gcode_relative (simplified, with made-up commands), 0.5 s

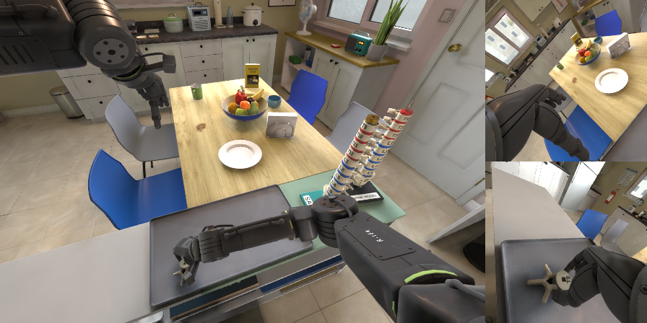R 365 136 22, -15 13 -98, 66 75 0, 23, tips 12 15 104, 12 63 105, 5 38 53, -8 35 47, -18 35 43. L 555 121 434, 0 0 -100, -100 0 0, 81, tips 13 10 103, 18 -89 104, 3 -90 105, -11 -90 102, -24 -88 86. Base. Head -8 44. Camera 135 -10 663, 71 -10 -70, -14 -99 0

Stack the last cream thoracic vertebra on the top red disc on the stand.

T1 G91 G1 X3.7 Y-1.7 Z23.7 A-0.2 B1.6 C4.3 S26.2
T1 M100 (thumb) 0.9 -1.0 0.0
T1 M100 (index) 1.0 1.9 0.0
T1 M100 (middle) 0.0 -1.3 8.4
T1 M100 (ring) 0.2 -0.6 6.1
T1 M100 (little) 0.5 -2.9 5.0
